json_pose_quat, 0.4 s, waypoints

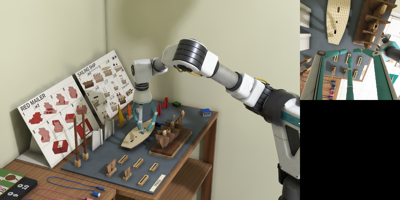R 333 -595 143, -5 -1 -100, -29 96 0, 24, tips 0 -19 199, 16 9 199, -16 9 199. Base. Camera 1321 962 1118, -50 -76 -41, -84 54 1
{"arm": {"position": [0.333, -0.595, 0.143], "rotation": [0.028, 0.144, -0.989, 0.003], "gripper": 0.024, "thumb": [0.000, -0.019, 0.199], "index": [0.016, 0.009, 0.199], "middle": [-0.016, 0.009, 0.199]}, "base": [0.000, 0.000, 0.000]}

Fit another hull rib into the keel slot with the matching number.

{"arm": {"position": [0.471, -0.561, 0.135], "rotation": [0.007, -0.129, -0.992, 0.001], "gripper": 0.025, "index": [0.016, 0.009, 0.200]}}
